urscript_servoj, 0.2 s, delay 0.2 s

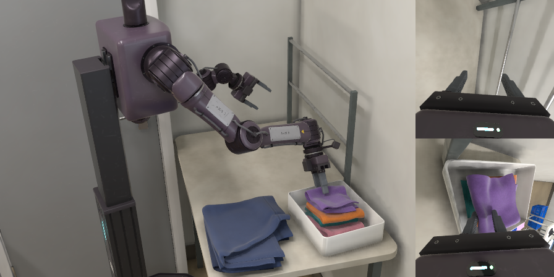R joints 35 17 -31 51 -41 -90 64, 553 -315 93, -7 -53 -84, -11 -84 54, 32. L joints -2 4 -9 111 -6 -58 -84, 581 145 269, 75 -14 -64, 63 -12 76, 80. Torso joints 910. Base. Camera -344 -1450 1081, 34 81 -47, 91 -42 -7
servoj([0.6170, 0.2928, -0.5405, 0.8816, -0.7239, -1.5635, 1.1130]) # right
rq_move(180) # right
servoj([-0.0375, 0.0612, -0.1538, 1.9385, -0.0982, -1.0146, -1.4618]) # left
rq_move(71) # left
set_torso([0.910])
set_base([0.000, 0.000, 0.0000])

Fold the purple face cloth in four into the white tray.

servoj([0.7321, 0.2837, -0.6241, 0.7341, -1.0235, -1.4697, 1.4084]) # right
servoj([-0.0371, 0.0608, -0.1533, 1.9400, -0.0990, -1.0167, -1.4616]) # left
set_base([0.000, 0.000, -0.0001])
